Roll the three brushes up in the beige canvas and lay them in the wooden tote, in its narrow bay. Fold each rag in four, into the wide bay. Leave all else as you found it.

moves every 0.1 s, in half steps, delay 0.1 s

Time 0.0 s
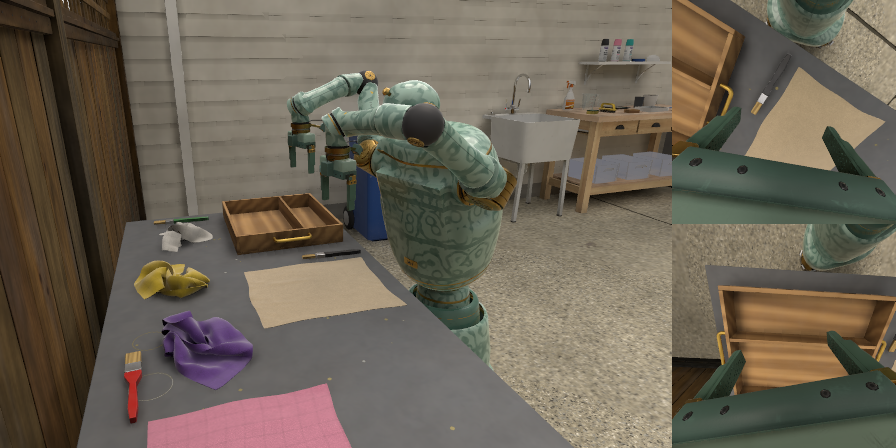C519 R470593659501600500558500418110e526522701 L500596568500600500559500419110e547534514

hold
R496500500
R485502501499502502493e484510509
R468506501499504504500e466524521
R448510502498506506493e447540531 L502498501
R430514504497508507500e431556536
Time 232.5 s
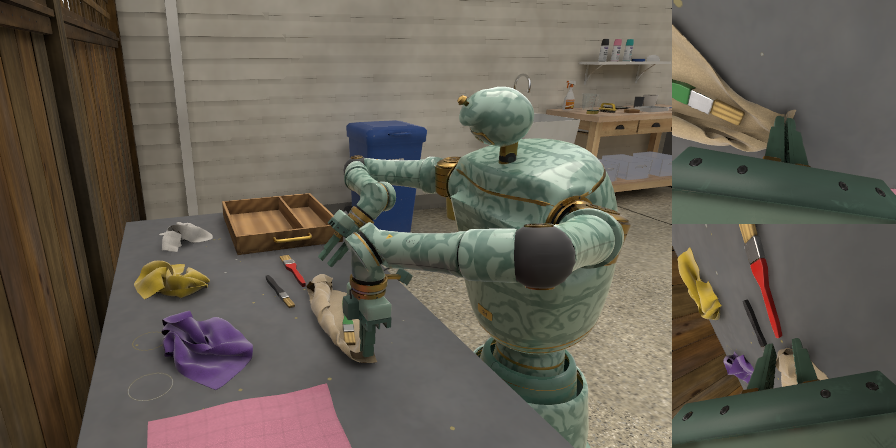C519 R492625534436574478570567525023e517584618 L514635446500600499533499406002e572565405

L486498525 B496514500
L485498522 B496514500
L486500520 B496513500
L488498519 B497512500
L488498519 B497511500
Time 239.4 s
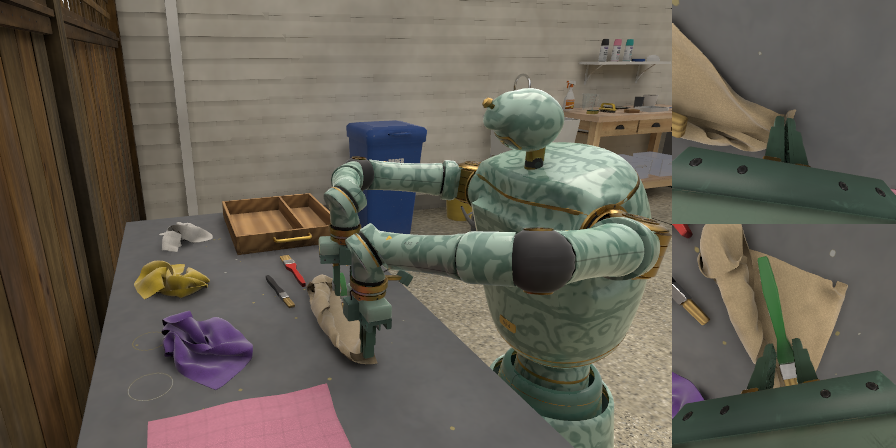C519 R504625492500600499599501512023e514573565 L515635445500600500533500406002e571566402

R489500592503490499500
R488500594503490499500
R488500594501490498500
R488500594500490500500
R488500594502490501500
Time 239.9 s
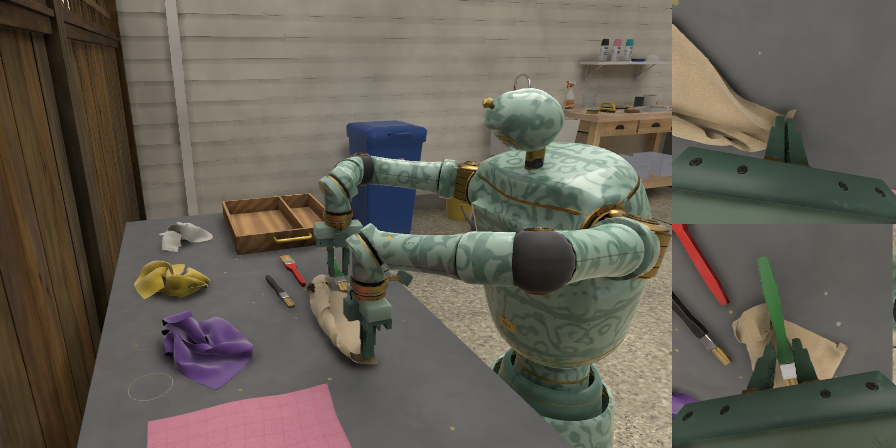C519 R501624516500600499598500521023e518575587 L515635445500600500533500406002e571566402

R488500594502490501500
R488500594501490498500
R490502588500490500500
R489508581502492501500
R489518569502494501500
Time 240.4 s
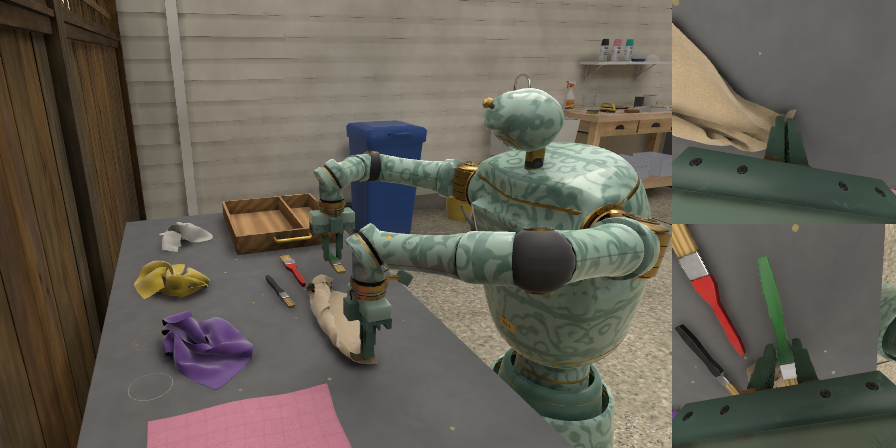C519 R497625540500600499595500530023e527578606 L515635445500600499533500406002e571566402

R490528554
R492534538500498500500
R495534526
R496526516
R499516508
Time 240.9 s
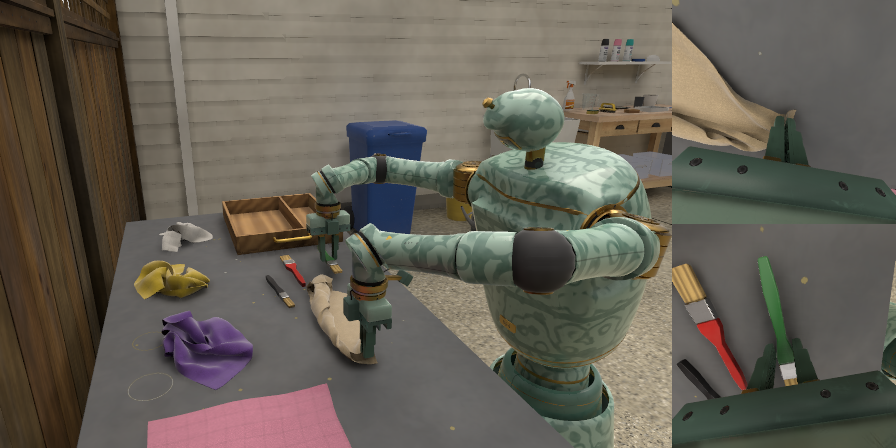C519 R494632553500600499594500533023e533582614 L515635445500600499533500406002e571566402

hold
R502502501
hold
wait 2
R500500500
R500504500
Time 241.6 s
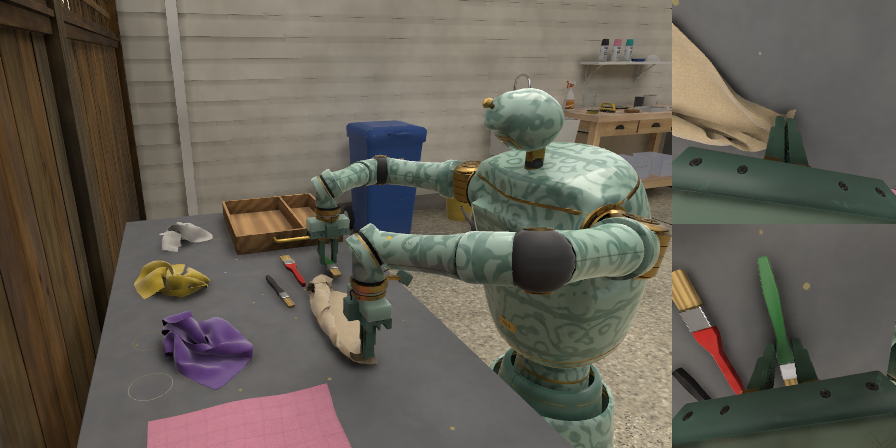C519 R494635554500600499594500533023e534583615 L515635445500600499533500406002e571566402

R500508500502500501500
R500510500
R500510500
R502508501
R502506501
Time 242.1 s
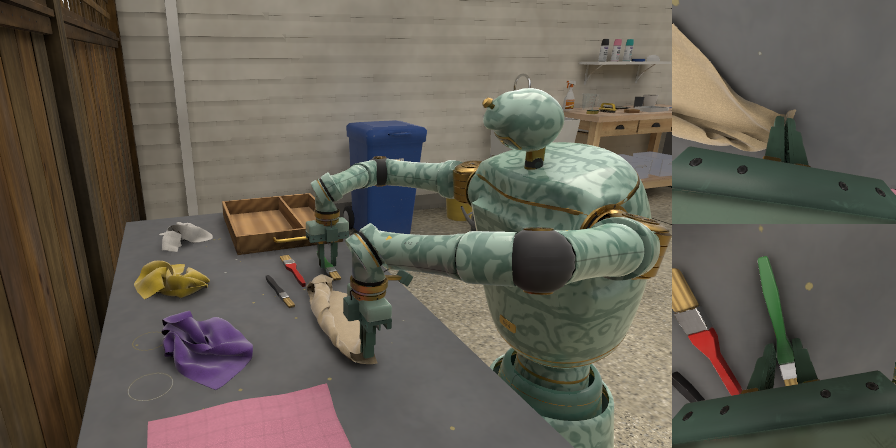C519 R494637554500600500594500533023e533583615 L515635445500600499533500406002e571566402

hold
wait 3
R500498500500500500510
R503492499
R503484499
R503470497
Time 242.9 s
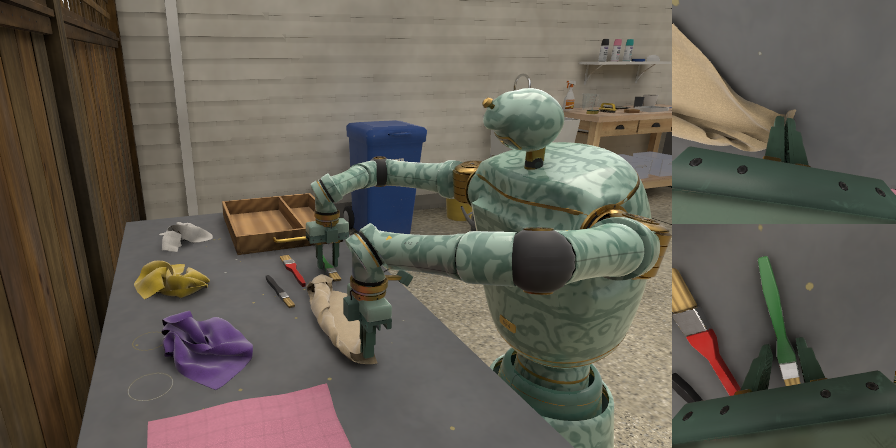C519 R494637554500600500594500533033e533584615 L514635445500600499533500406002e571566402

R502458494
R504454489500506500500
R508458484500514500500
R512470479500522500500
R516484474500528500500
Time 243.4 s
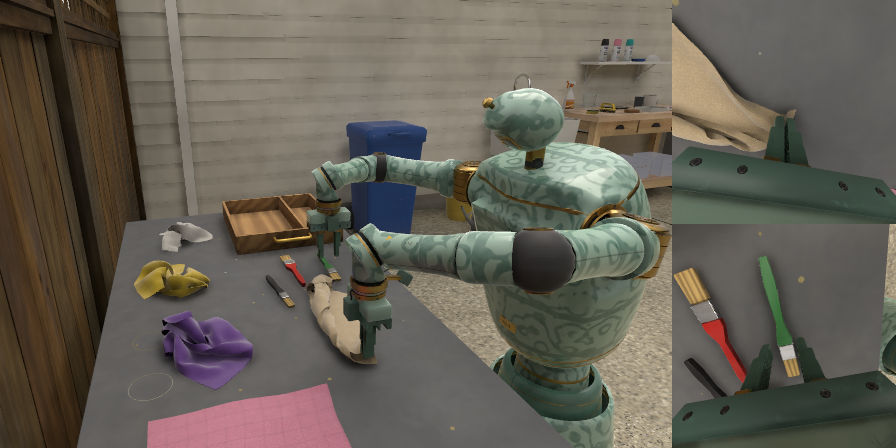C519 R495628552500600500596500528033e532580614 L515635445500600499533500406002e571566402

R518494470500534500500
R518496468500538500500
R518498468501538498500
R518498468498536499500
R518498468498538499500
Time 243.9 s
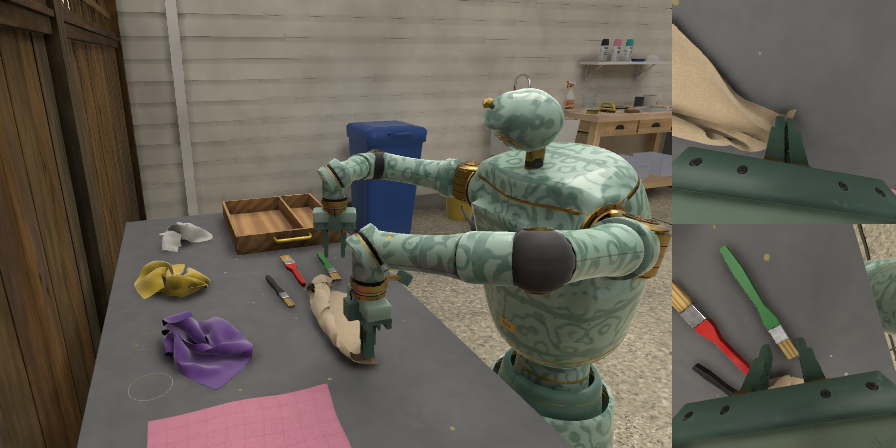C519 R499626545500600501600500498033e529577610 L515635445500600499533499406002e571566402

R520498469500538500500
R518496468500538500500
R518498468500538500500
R518498468500538500500
R520498469500536500497
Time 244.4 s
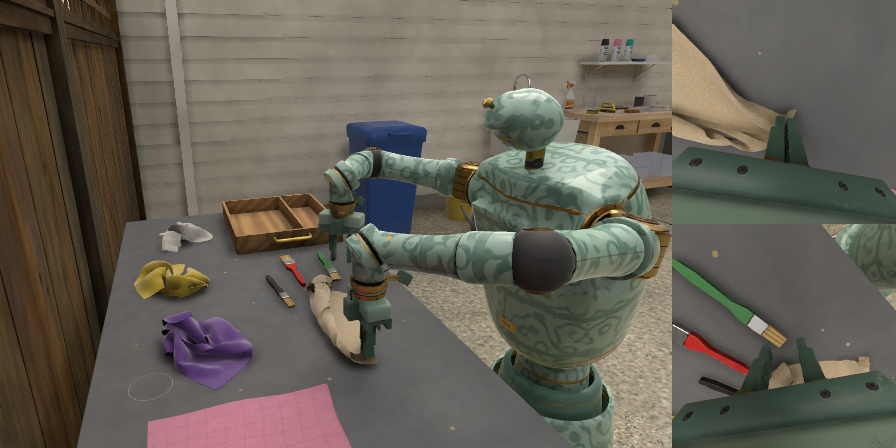C519 R504626536500600500592501461033e525574604 L515635445500600499533499406002e571566402

R518498468498538499497
R518498468498538499500
R518498468501538498500
R519498467501538498500
R519496467500538500500
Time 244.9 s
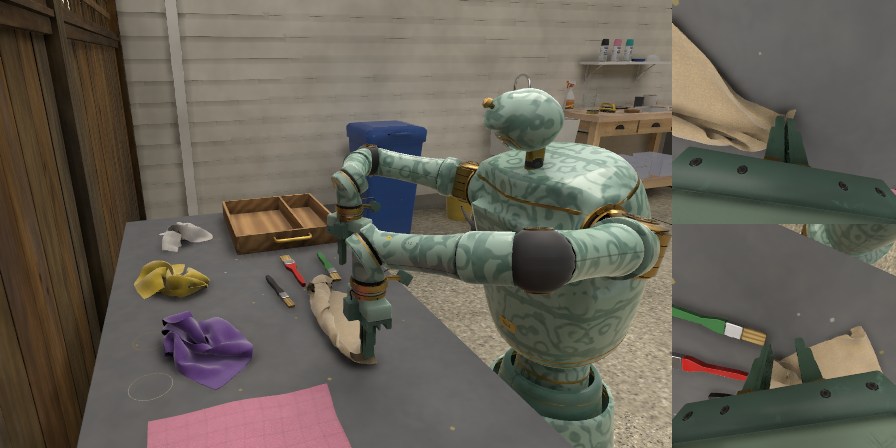C519 R508625528500600500576500435030e523571599 L515635445500600499533499406002e571566402

R520498469500538500500
R520498469500538500500
R518498468498536499500
R518496468498536499500
R518498468500538500500
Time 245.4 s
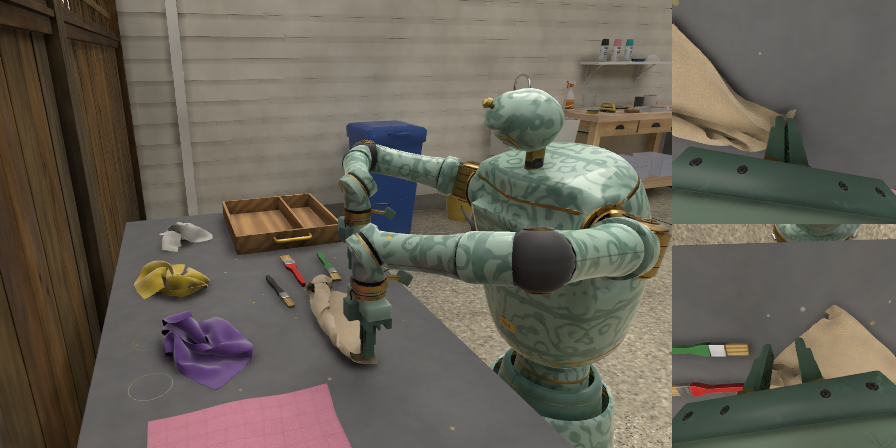C519 R513625520500600501549500413030e520567592 L515635445500600499533500406002e571566402

R518498468500538500500
R518498468500538500500
R520498469500538500500
R518498468500538500500
R518500468498536499500
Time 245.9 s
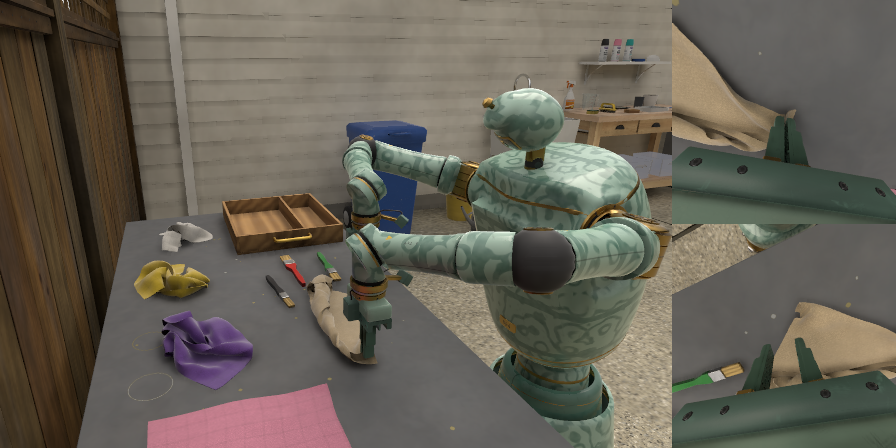C519 R518625512500600501516501401030e518562583 L515635445500600499533499406002e571566402

R518506468498536499500
R516514468500534500500
R515524467500532500500
R511528470500528500500
R512530475498524499500
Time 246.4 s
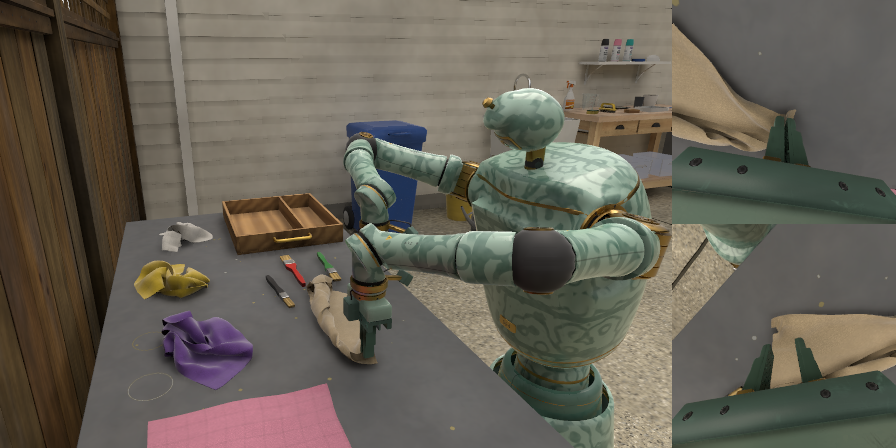C519 R522628503500600501484501401030e517559574 L515635445500600499533500406002e571566402

R507522481497518501500
R505514487499512502500
R504506495
R503502499
hold
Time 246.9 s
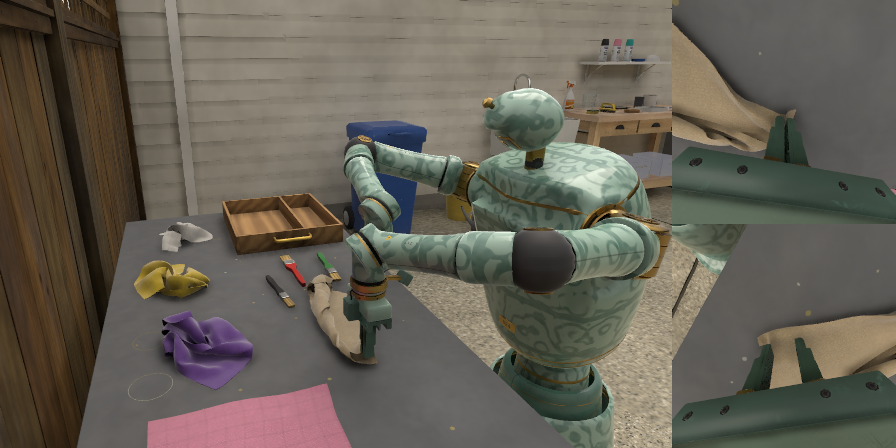C519 R524633499500600501470500405030e516561568 L515635445500600499533500406002e571566402

hold
R502502501
R501506498
R501512498
R500512500498500499500
